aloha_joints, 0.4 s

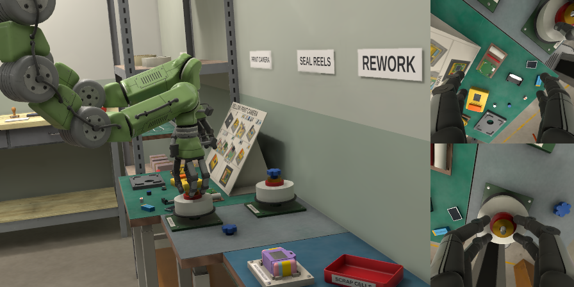R joints -12 -2 35 69 135 127 -125, 493 -112 93, 0 1 -100, 3 -100 -1, 39, tips 19 -27 146, 18 27 146, -18 27 146, -18 -27 146. L joints -15 37 2 68 130 135 160, 602 59 167, 0 -1 -100, -96 -27 0, 126, tips 18 74 147, 18 -74 147, -18 -74 147, -18 74 147. Torso joints 844. Base. Camera -178 -1411 485, 50 85 -18, 85 -51 -8
[-0.257, 0.638, 0.039, 1.185, 2.265, 2.364, 2.787, 1.00, 0.018, 0.074, 0.147, 0.018, -0.074, 0.147, -0.018, -0.074, 0.147, -0.018, 0.074, 0.147, -0.203, -0.043, 0.609, 1.210, 2.358, 2.219, -2.181, 0.31, 0.019, -0.027, 0.146, 0.018, 0.027, 0.146, -0.018, 0.027, 0.146, -0.018, -0.027, 0.146, 0.844, 0.000, 0.000, 0.000]

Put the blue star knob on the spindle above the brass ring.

[-0.257, 0.638, 0.040, 1.186, 2.265, 2.364, 2.787, 1.00, 0.018, 0.074, 0.147, 0.018, -0.074, 0.147, -0.018, -0.074, 0.147, -0.018, 0.074, 0.147, -0.194, -0.070, 0.687, 1.220, 2.291, 2.322, -2.256, 0.27, 0.019, -0.025, 0.146, 0.018, 0.024, 0.146, -0.018, 0.024, 0.146, -0.018, -0.024, 0.146, 0.844, 0.000, 0.000, 0.000]
